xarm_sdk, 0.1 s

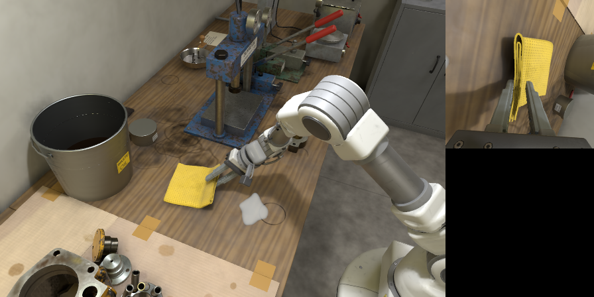R 580 -157 41, 63 14 -76, 75 16 64, 21. Camera 299 471 826, 27 -67 -69, -92 -40 3
arm.set_servo_cartesian([579.8, -156.9, 40.9, 139.9, -0.3, 102.0])
arm.set_gripper_position(224)

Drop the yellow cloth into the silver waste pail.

arm.set_servo_cartesian([568.5, -159.7, 40.0, 139.9, -0.3, 102.7])
arm.set_gripper_position(118)
